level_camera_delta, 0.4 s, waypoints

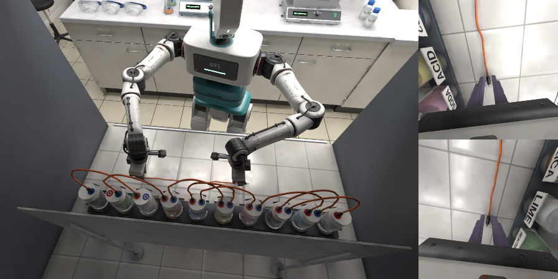R -283 870 392, -18 98 1, -6 0 -100, 21. L 141 871 368, 18 98 -1, 6 0 100, 21. Base. Camera 907, 1 83 55, 100 -1 0

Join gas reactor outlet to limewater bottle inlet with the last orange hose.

R488524501500499500500 L511525499500500500500
